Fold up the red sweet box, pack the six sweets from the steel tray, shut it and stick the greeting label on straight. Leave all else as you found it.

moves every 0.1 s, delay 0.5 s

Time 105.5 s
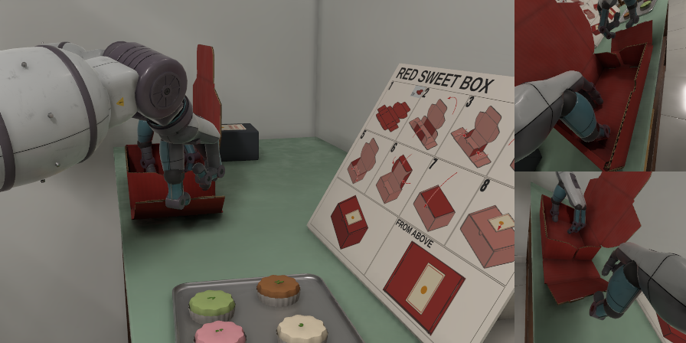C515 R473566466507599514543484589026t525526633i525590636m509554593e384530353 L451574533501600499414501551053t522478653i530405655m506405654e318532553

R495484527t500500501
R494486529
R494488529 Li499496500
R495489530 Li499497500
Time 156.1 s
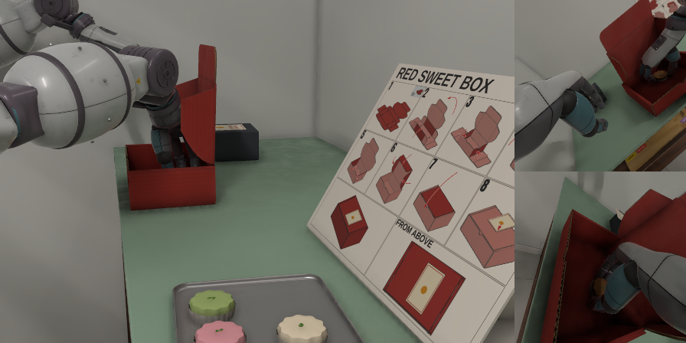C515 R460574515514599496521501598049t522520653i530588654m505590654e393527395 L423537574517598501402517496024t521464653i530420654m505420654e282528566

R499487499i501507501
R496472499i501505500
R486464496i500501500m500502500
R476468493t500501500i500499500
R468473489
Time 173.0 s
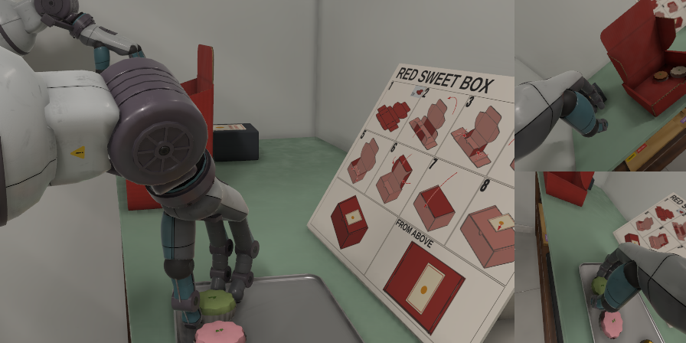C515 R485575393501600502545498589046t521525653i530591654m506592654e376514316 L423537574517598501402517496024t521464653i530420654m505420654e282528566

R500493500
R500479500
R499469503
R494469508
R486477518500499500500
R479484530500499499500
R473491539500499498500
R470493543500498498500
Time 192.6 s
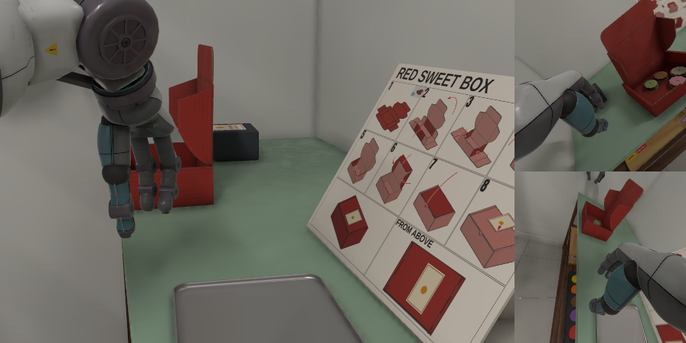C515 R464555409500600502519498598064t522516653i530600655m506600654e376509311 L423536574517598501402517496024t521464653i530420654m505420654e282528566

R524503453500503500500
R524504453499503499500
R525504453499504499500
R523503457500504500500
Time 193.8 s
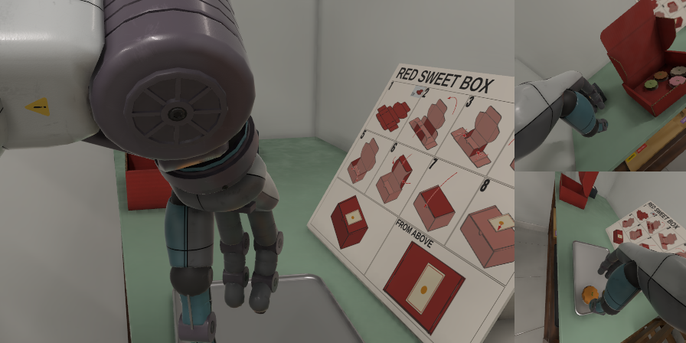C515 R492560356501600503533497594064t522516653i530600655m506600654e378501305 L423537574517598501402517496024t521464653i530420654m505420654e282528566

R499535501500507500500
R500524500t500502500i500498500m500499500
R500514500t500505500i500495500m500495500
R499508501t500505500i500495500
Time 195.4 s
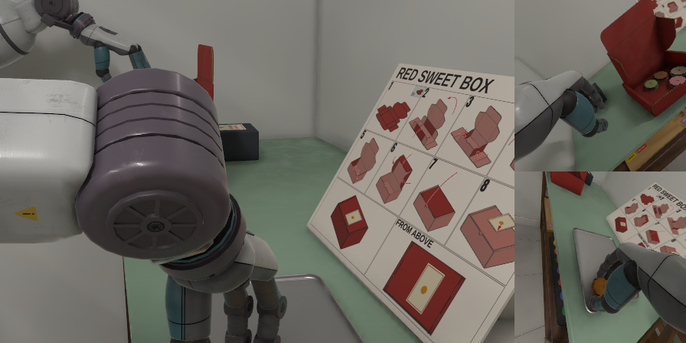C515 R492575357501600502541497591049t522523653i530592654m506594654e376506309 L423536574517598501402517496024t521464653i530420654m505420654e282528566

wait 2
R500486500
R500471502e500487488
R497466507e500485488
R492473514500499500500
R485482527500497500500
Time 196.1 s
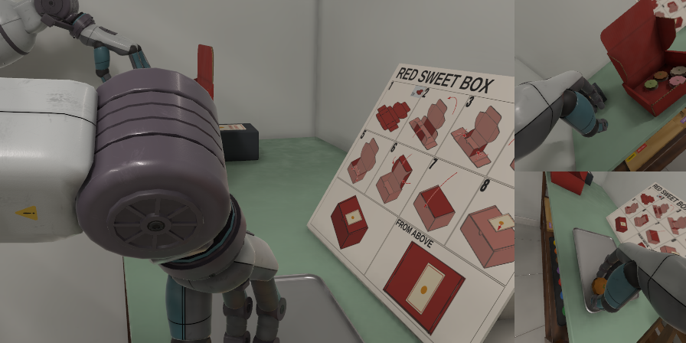C515 R492575357501600502541498591046t521525653i530589654m506592654e376506309 L423537574517598501402517496024t521464653i530420654m505420654e282528566

R480490539500495501500
R476494546500494501500
R476494548500494500500
R475495548500494500500
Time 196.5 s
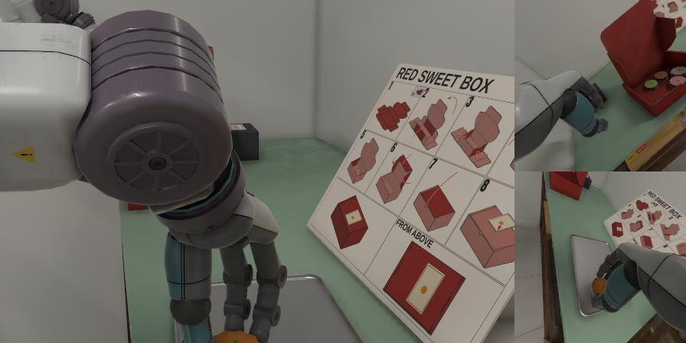C515 R491565358501600502541498591045t521525653i530589654m506592655e376502305 L423536574517598501402517496024t521464653i530420654m505420654e282528566

R475496548500494501500
R474496548500494501500
R474496549501494500500
R475495548501494500500
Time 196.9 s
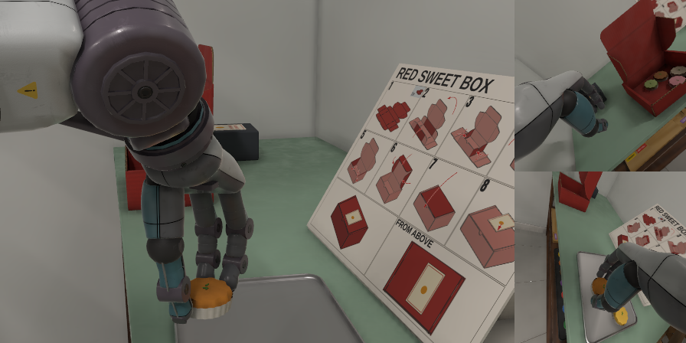C515 R483560373501600501535498594045t521525653i530589654m506592655e374503304 L423537574517598501402517496024t521464653i530420654m505420654e282528566

R475495548500494501500
R475495548500494501500
R475495549500494500500
R474496548500494500500
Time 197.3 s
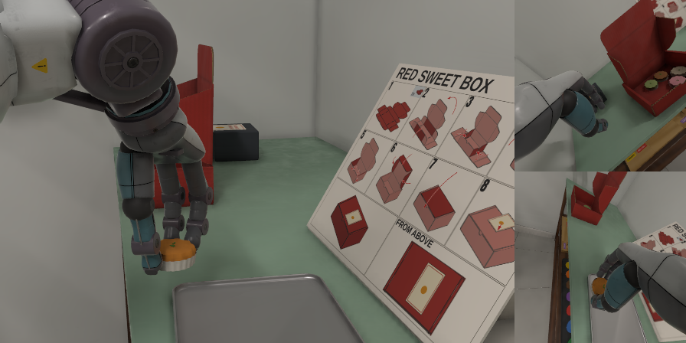C515 R472558394501600501527499596045t521525653i530589654m506592655e374506307 L423536574517598501402517496024t521464653i530420654m505420654e282528566

R474495548500494500500
R475495548500494501500
R475496548500494501500
R474496549501494500500
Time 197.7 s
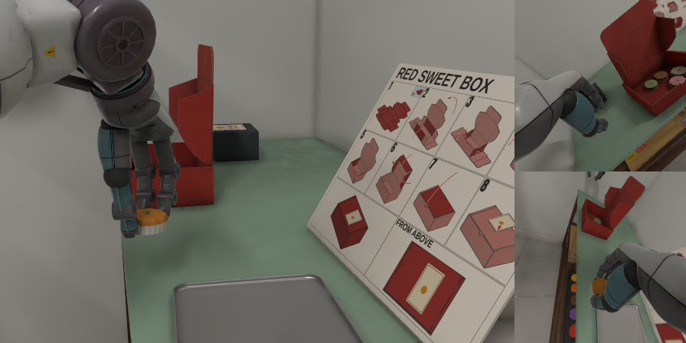C515 R461556415500600501518499598045t521525653i530589654m506592655e377510313 L423536574517598501402517496024t521464653i530420654m505420654e282528566

R475495549500495500500
R474495549500495501500
R476495549500494500500
R482497549500495500500
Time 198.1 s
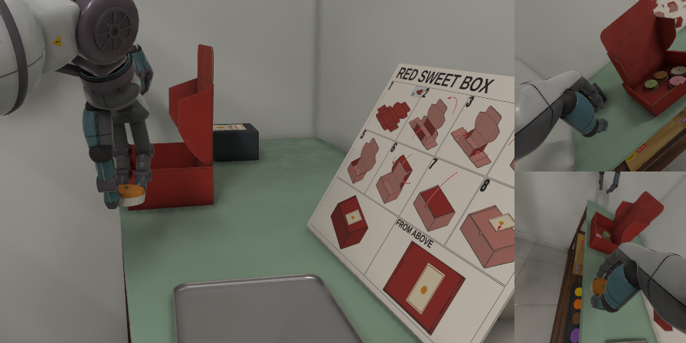C515 R450554435500600500510500600045t521525653i530589654m506592655e381515323 L423536574517598501402517496024t521464653i530420654m505420654e282528566

R489499551
R496500553501499500500
R501501554
R503501555
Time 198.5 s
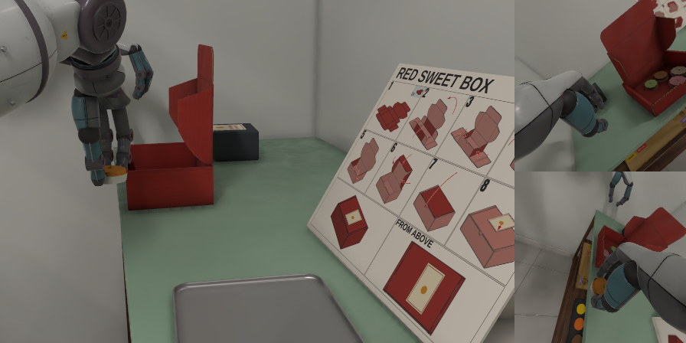C515 R439552456500600500502500600045t521525653i530589654m506592655e385520337 L423536574517598501402517496024t521464653i530420654m505420654e282528566

R503502555
R504502554
R505502553
R507502552
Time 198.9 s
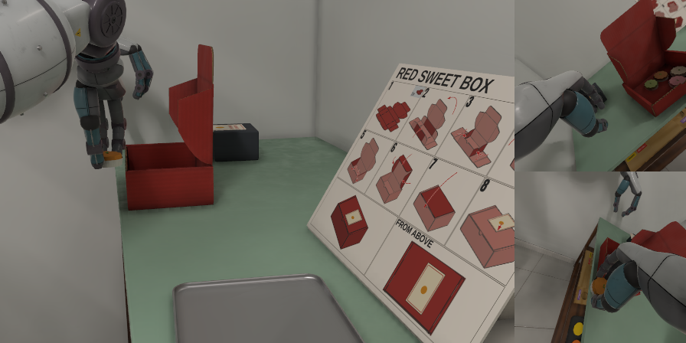C515 R433551478500600500497500600045t521525653i530589654m506592655e391524355 L423536574517599501402517496024t521464653i530420654m505420654e282528566

R509505549
R510512540
R509521528
R507530515
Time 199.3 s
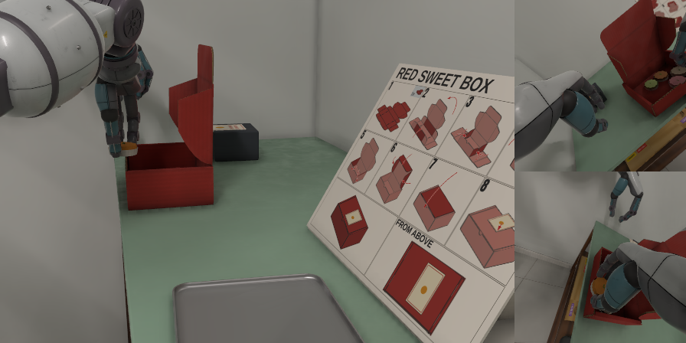C515 R435552502499600500496500600045t521525653i530590654m506592655e396524376 L423537574517599501402517496024t521464653i530420654m505420654e282528566

R504535505
R501534499
R500528498
R500522499
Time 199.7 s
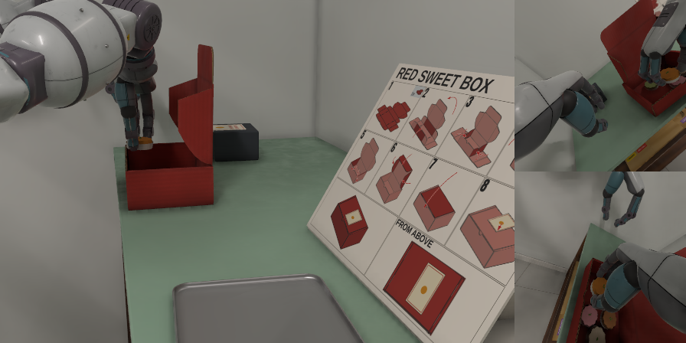C515 R438555523499600499496501600045t521525653i530590654m506592655e398521396 L423537574517599501402517496024t521464653i530420654m505420654e282528566

R500516500
R500509500
hold
R499503499
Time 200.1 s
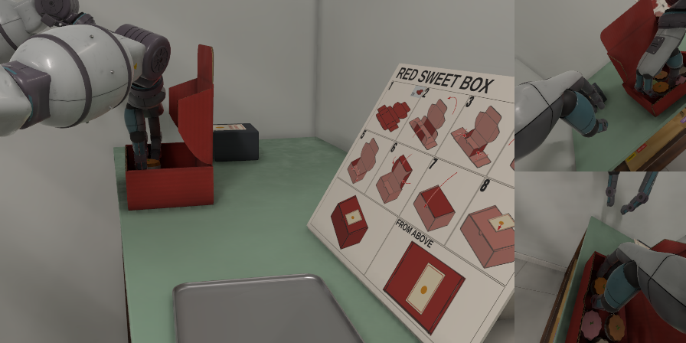C515 R440568527499600500496500600045t521525653i530590654m506592655e395523401 L423537574517598501402517496024t521464653i530420654m505420654e282528566

hold
Rt501505499i500498500
Rt501502500i500499500m500499500
Rt500499500i500501500m500501500
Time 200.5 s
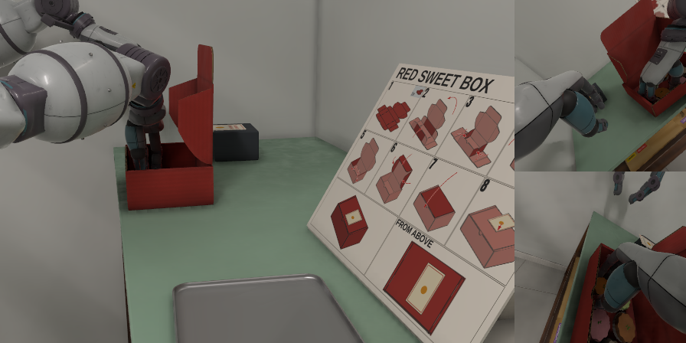C515 R440575527500600500497500600045t521525653i530589654m506592654e393525401 L423536574517598501402517496024t521464653i530420654m505420654e282528566

hold
Rt500499500i500501500m500501500
Rt500498500i500501500m500502500
Rt500497500i500503500m500503500
Rt500496500m500503500
Ri500503500m500504500
Rt500496500i500503500
R500500500t501496500
R500485500t501496501m500504501
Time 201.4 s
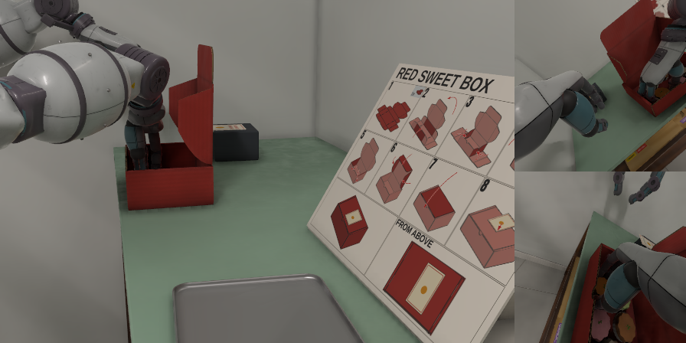C515 R440575527500600500497500600049t521524653i530592654m505594654e393525401 L423537574517598501402517496024t521464653i530420654m505420654e282528566

R500468501
R500457499t500501500i500499500
R498459494t500499500i500502501m500501500
R495467483t500497500i500505501m500502500
R492476472
R490486459t500497500i500503500
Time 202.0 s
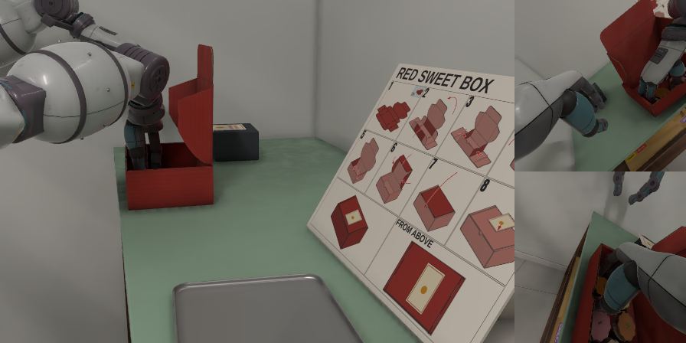C515 R439573527500600500497500600056t522520653i530594654m505597654e393525400 L423537574517599501402517496024t521464653i530420654m505420654e282528566

R491493451
R493498447
R495499446
R497499446
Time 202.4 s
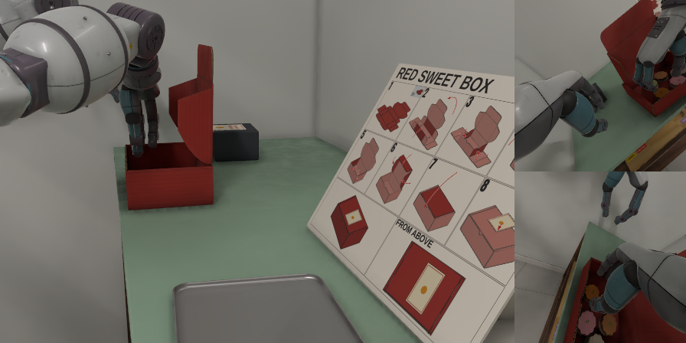C515 R438556524501600500497500600059t522518653i530597655m505599655e397522397 L423536574517598501402517496024t521464653i530420654m505420654e282528566

R497499446
R497499446
R499500446499500501500
R505501448499503501500
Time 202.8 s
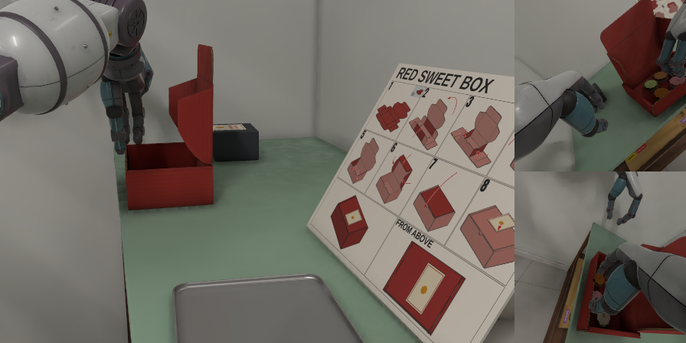C515 R435552504501600501497499600064t521516653i530600655m505600655e395525378 L423536574518598501402518496024t521464653i530420654m505420654e282528566

R513502450499507501500
R522503452500510501500
R528503454500512501500
R530504455500513500500
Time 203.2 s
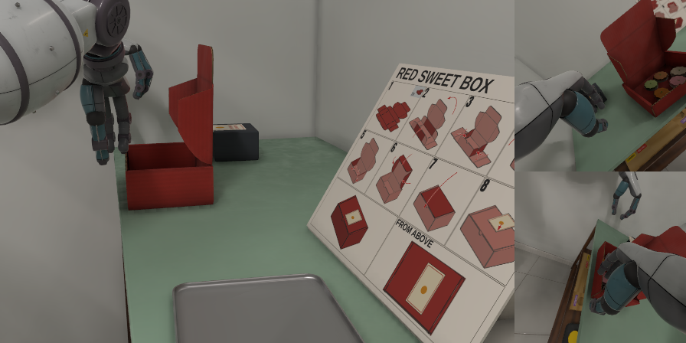C515 R433551481501600501497499600064t521516653i530600655m505600655e391525357 L423536574517598501402518496024t521464653i530420654m505420654e282528566

R530504456500514500500
R530504455499514500500
R530504456499514499500
R530504456500514499500
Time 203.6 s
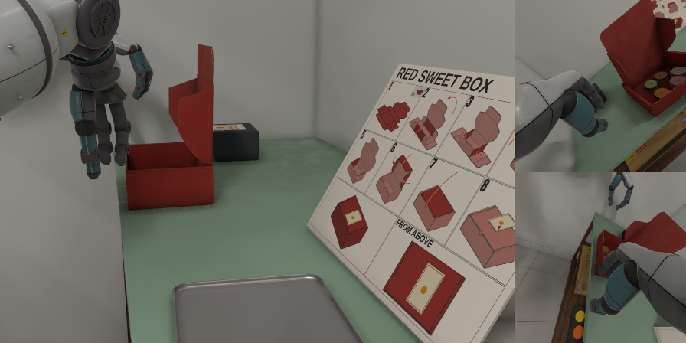C515 R439551460500600501506499600064t521516653i530600655m505600655e385522339 L423536574518598501402518496024t521464653i530420654m505420654e282528566

R530504456500514499500
R531503456500514499500
R530504456500514500500
R531504455500514499500
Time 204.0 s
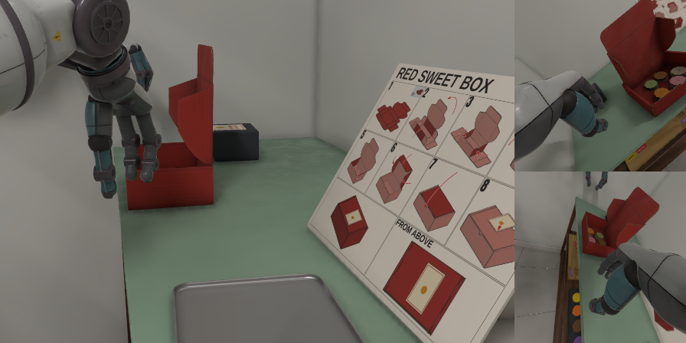C515 R452553440500600500526500597064t521516653i530600655m505600655e381518326 L423537574517598501402517496024t521464653i530420654m505420654e282528566

R530503456500514499500
R529504456500514499500
R530504456500514499500
R531503456499514499500
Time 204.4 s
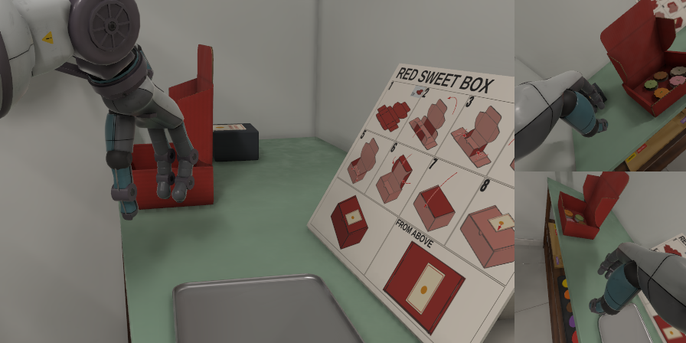C515 R465554421500600501546499589064t521516653i530600655m505600655e376515318 L423536574517598501402518496024t521464653i530420654m505420654e282528566

R530503456499514499500
R530503457500514499500
R530504457500513499500
R530503456500513499500
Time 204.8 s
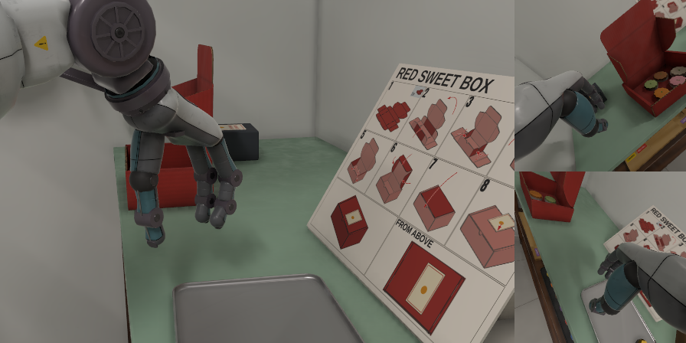C515 R478556402501600501563499577064t521516653i530600655m505600655e374512312 L423536574517598501402517496024t521464653i530420654m505420654e282528566

R530503456499514499500
R530504457499514499500
R528504460499513499500
R518502475500508499500
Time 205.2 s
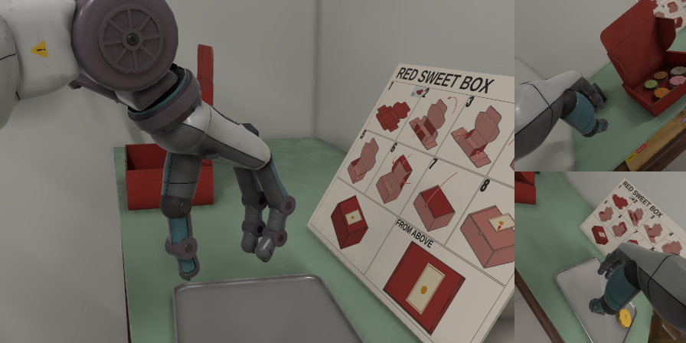C515 R491557383501600501578498563064t521516653i530600655m505600655e373509309 L423536574517598501402517496024t521464653i530420654m505420654e282528566

hold
hold
R499500501499500500500
R500500501
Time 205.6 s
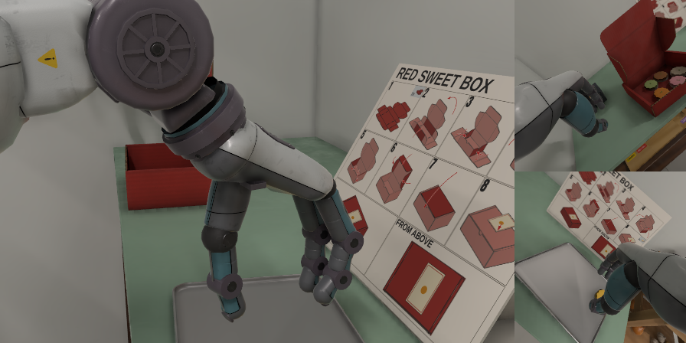C515 R504559364502600501589498546064t521516653i530600655m505600655e376508310 L423536574517598501402517496024t521464653i530420654m505420654e282528566

hold
hold
hold
hold
